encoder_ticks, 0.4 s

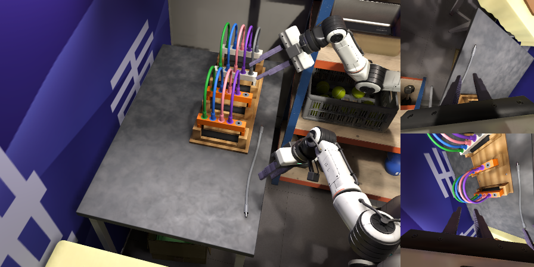R joints 73 7 -25 79 26 -94 -42, 707 -108 348, 74 19 -64, -66 40 -64, 36. L joints 97 29 -102 96 70 -72 20, 582 112 117, 44 1 -90, 71 61 36, 36. Torso joints 300. Base. Camera 556 806 1120, 23 -60 -77, -94 -35 0
2876,2124,1766,2943,2341,984,1569,36,3154,2373,885,3137,2845,1232,2274,36,300,0,0,2048

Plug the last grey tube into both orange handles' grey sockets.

2874,2127,1731,2897,2353,980,1508,36,3149,2353,887,3069,2897,1219,2178,36,300,0,0,2048
